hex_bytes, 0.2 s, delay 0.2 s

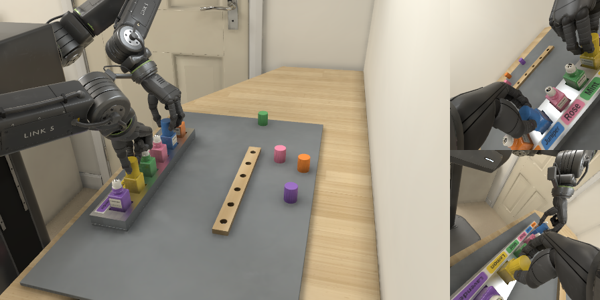R -198 405 647, 0 100 0, 12 0 99, 19, tips 12 23 104, 20 55 105, 6 55 106, -8 34 51, -17 32 46. L -151 405 821, 0 100 0, -91 0 42, 19, tips 14 -23 104, 20 -54 105, 5 -55 105, -8 -33 50, -17 -33 46. Base. Camera 499, -1 51 86, 100 3 0

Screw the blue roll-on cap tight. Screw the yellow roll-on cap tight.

8008008007FF8059B9F078008008008008008008008008008008008008008008007FE80080B7FB8029B6F118008008008008008008008008007FB7FB7F47FC7F27F1800800800
